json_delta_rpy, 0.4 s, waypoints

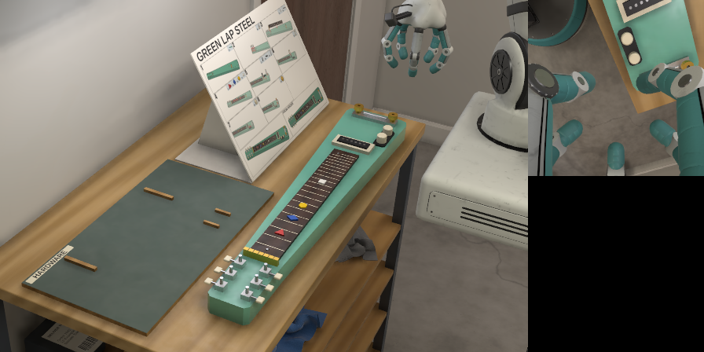R 344 -375 234, 0 -1 -100, 22 -98 1, 70, tips 0 -43 147, 41 -13 147, 25 35 147, -25 34 146, -41 -13 146. Base. Camera -56 1243 976, 35 -77 -54, -90 -44 4

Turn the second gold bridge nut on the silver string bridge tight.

{"arm": {"position": {"x": -15.6, "y": 20.4, "z": -0.9}, "rotation": {"roll": 0.4, "pitch": 0.3, "yaw": 0.0}, "thumb": {"thumb_x": 0.0, "thumb_y": -0.1, "thumb_z": 0.0}, "index": {"index_x": 0.2, "index_y": 0.0, "index_z": -0.1}, "middle": {"middle_x": 0.0, "middle_y": 0.2, "middle_z": -0.1}, "ring": {"ring_x": -0.1, "ring_y": 0.0, "ring_z": 0.0}, "little": {"little_x": 0.6, "little_y": 0.1, "little_z": -0.1}}}
